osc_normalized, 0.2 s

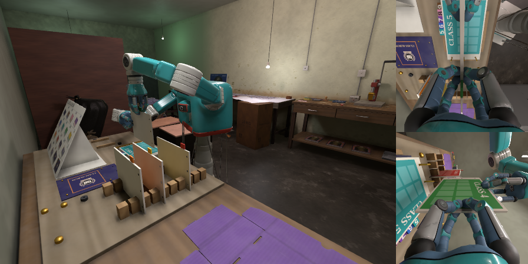R 443 171 175, -35 94 -1, 68 26 68, 4, tips 0 -7 122, 7 0 123, 0 10 122, -11 0 122. L 414 260 241, 0 0 -100, -41 -91 0, 4, tips 0 8 122, 8 0 123, 0 -9 122, -9 0 122. Base. Camera 452 1148 410, -32 -90 -30, -94 34 -1

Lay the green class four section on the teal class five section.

[0.000, 0.000, 0.000, 0.000, 0.000, 0.000, 1.00, 0.000, 0.000, 0.000, 0.000, 0.000, 0.000, 0.000, 0.000, 0.000, 0.000, 0.000, 0.000, 0.000, 0.000, 0.000, 0.000, 0.000, 0.000, 1.00, 0.000, 0.110, 0.092, 0.144, -0.006, 0.150, 0.000, -0.136, 0.142, -0.137, -0.006, 0.144, 0.000, 0.000, 0.000]
